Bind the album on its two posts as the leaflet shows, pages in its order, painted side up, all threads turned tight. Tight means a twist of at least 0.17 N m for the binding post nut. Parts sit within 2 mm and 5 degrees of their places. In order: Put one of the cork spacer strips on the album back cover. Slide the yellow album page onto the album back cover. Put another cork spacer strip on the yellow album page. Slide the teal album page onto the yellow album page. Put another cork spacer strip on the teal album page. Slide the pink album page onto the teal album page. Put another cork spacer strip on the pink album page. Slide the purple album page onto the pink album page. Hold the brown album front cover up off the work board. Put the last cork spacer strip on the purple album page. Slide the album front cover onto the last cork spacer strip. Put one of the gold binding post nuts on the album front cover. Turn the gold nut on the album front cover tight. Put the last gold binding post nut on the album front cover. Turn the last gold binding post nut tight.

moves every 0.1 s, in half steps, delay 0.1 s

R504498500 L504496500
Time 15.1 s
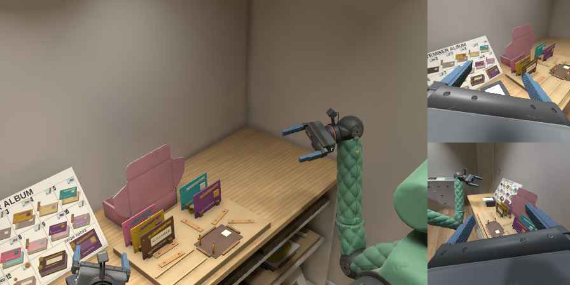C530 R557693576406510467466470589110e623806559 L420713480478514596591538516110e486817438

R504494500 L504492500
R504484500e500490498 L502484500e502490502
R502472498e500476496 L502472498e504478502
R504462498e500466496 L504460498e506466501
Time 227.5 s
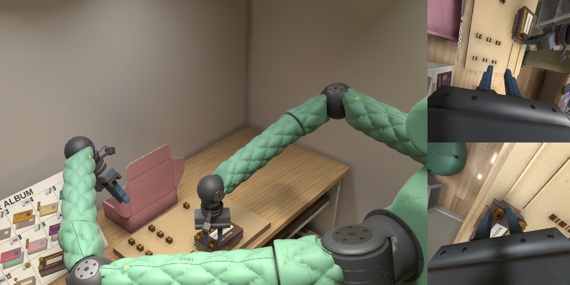C530 R493761538500600500401500485031e598659591 L424724548553585498566457438025e434687428

R502496498500392500500
R504498500500392500500
R504498500500394500500e494516497
R504496500500392500500
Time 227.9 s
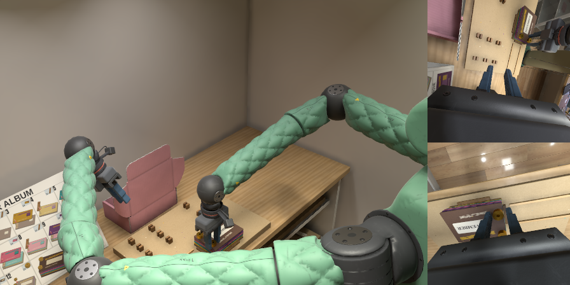C530 R493761537500600500452500412031e599661592 L424724548553585498566457438025e434686428

R502496500500396500500
R502498500500410500500
R502496500500432502500
R502496500500462502500
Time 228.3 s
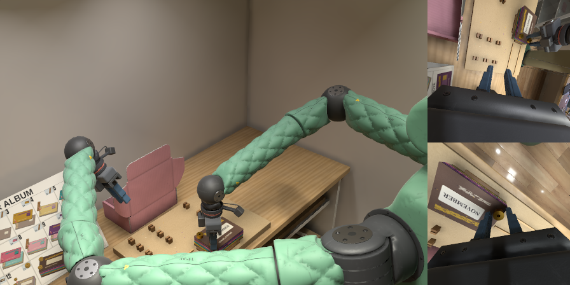C530 R493761537500600500522500402031e600663592 L424724548553585498566457438025e434686428

hold
R504496498
R504496498500500500468
hold
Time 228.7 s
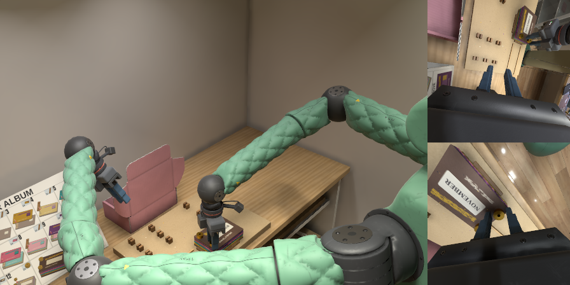C530 R493761537500600499532500405031e600663592 L424724548553585498566457438025e434686428

hold
hold
hold
hold
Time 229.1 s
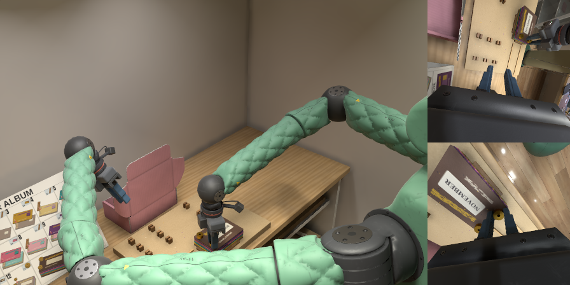C530 R493761537500600499532500405022e600663592 L424724548553585498566457438025e434686428

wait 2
R502498500500528500500
R502498500500558500500e487502491
R502498500500582500500
R502498500500598500500
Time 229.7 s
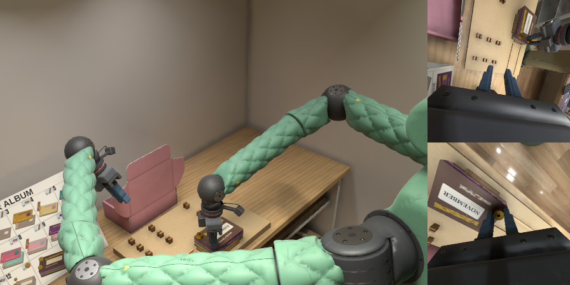C530 R493761537500600500504500400022e599662592 L424724548553585498566458438025e434687428

R502498500500606500500
R504498500500610500500
R504498500500606500500
R504498498500606500500
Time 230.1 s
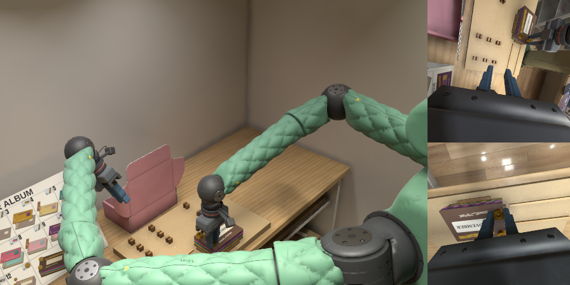C530 R493761538500600500431500428022e599661592 L424724548553585498566457438025e434687428

R504498498500608500500e489502493
R504498498500608500500
R504498498500606500500
R502498498500606500500
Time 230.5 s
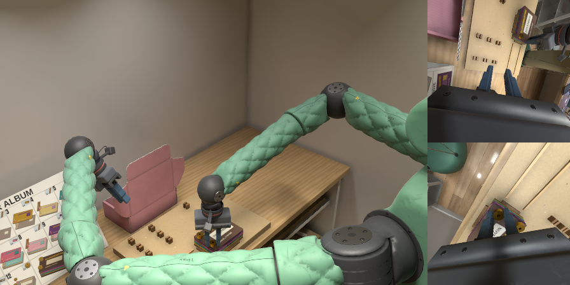C530 R493761538500600500400500500022e598659591 L424724548553585498566458438025e434687428

R502498498500608500500e487502491
R502498498500606500500
R502498498500608500500
R502498500500606500500
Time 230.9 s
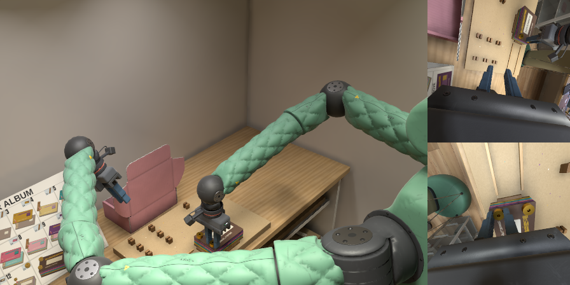C530 R493761538501600500433500574022e598658590 L424724548553585498566457438025e434687428

R502498500500606502500
R502498500500608502500e489502493
R502498500500604500500
R502498500500606500500
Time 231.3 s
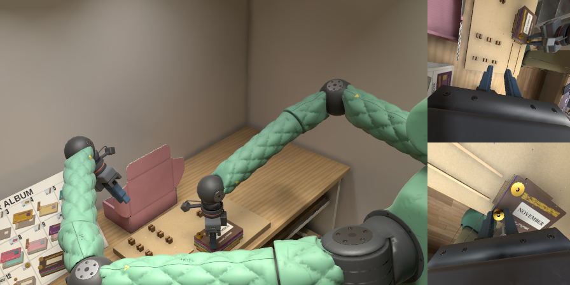C530 R493761537500600500507500600022e597656590 L424724548553585498566458438025e434687428

R502498500500606500500
R502498500500608500500e487500491
R502498500500608500500
R502498500500610500500
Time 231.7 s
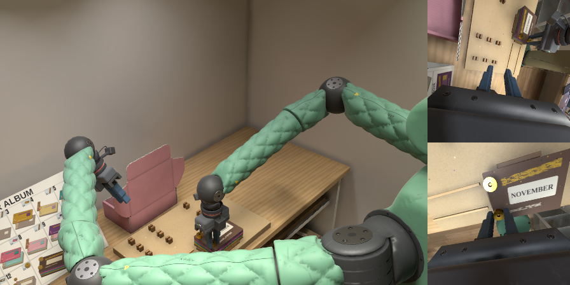C530 R493761537501600499577500564022e596654589 L424724548553585498566457438025e434687428

R504498500502608500500
R504498500502608500500
R504498500500606500500e483498488
R504498500500606500500
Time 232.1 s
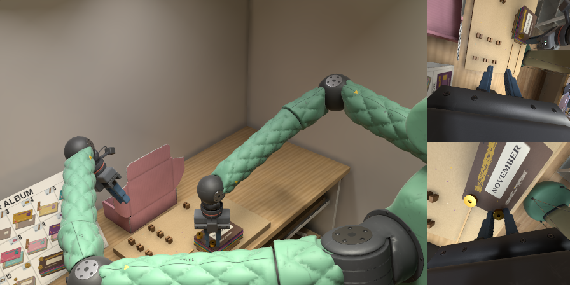C530 R493761537500600500599500487022e596651589 L424724548553585498566457438025e434686428

R504498500500588500500
R504498500500568500510
R504498500500538500500
hold
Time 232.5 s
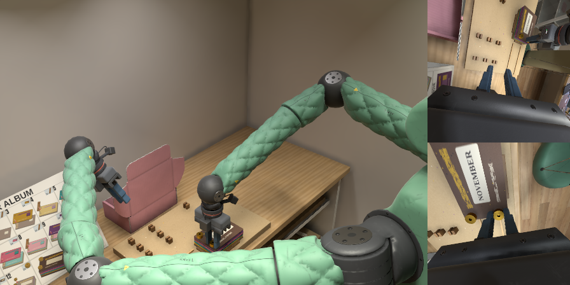C530 R493761537500600499574500433022e595648587 L424724548553585498566457438025e434687428

hold
R502496498
hold
hold
hold
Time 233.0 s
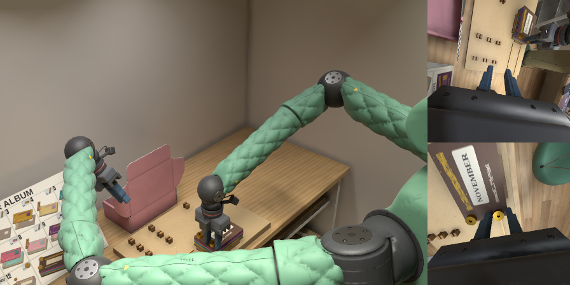C530 R493761537500600499573500432032e595647587 L424724548553585498566457438025e434687428

R502496500500474500500
R502496500500444500500
R504498500500418500500
R504498500500404500500
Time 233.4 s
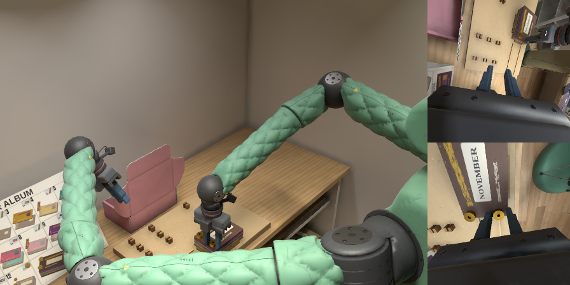C530 R493761537500600499586499448032e595649588 L424724548553585498566457438025e434687428

R504498498500396502500
R502496498500398502500e494524499
R502496500502398500500
R502496500502396500500
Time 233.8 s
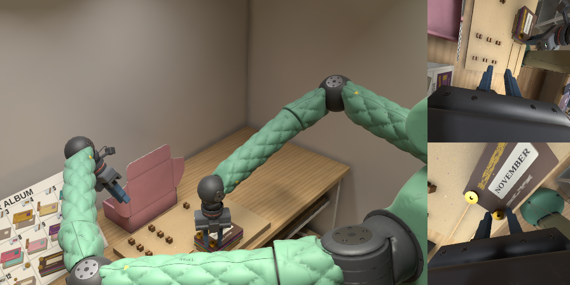C530 R493761537500600499598500521032e596652589 L424724548553585498566457438025e434687428

R502498500500396500500
R504498500500394500500
R504498500500396500500
R502496500500396500500e492522497
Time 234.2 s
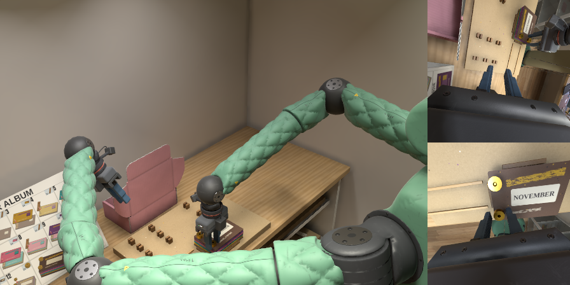C530 R493761537501600500553500585032e597655590 L424724548553585498566457438025e434687428

R502496498500396500500
R502496498500398500500
R504498498500396500500
R502498500500396500500e494518497
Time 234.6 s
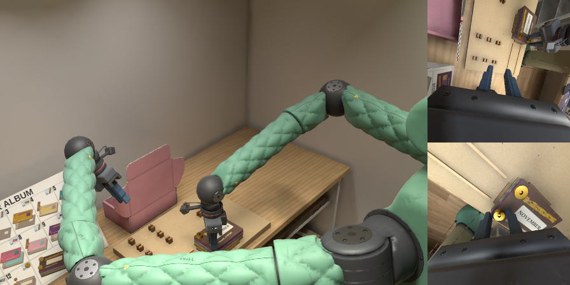C530 R493761537501600500466500594032e597658590 L424724548553585498566457438025e434686428

R502498500500398500500
R502496500500398500500
R504496500500396500500
R502496498500394500500
